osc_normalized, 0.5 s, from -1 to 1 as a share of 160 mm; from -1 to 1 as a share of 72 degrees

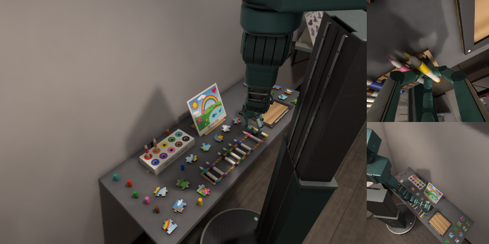R -34 -366 38, -32 27 -91, -92 14 37, 14, tips 0 -15 152, 16 9 153, -11 6 152. Base. Camera 204 564 873, 12 -76 -64, -99 -11 -7

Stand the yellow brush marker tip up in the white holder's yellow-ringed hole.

[0.458, 0.253, 0.262, -0.012, -0.025, 0.004, 0.99, 0.000, 0.006, -0.002, -0.009, -0.006, -0.006, 0.010, -0.001, -0.008, 0.000, 0.000, 0.000]
